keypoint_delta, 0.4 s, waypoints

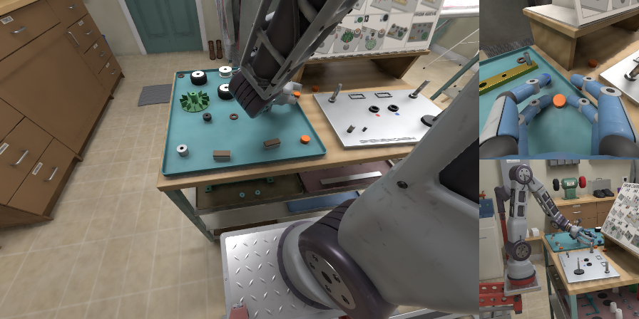R 136 285 477, 43 45 78, 88 -1 -47, 35, tips 18 -25 147, 18 25 147, -18 20 144, -18 -22 145. Base. Camera 317, 0 81 58, 100 0 0

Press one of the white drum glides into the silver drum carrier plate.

R495482484511498496496515491t500500500i500500500m500505502r500497502 B500500500
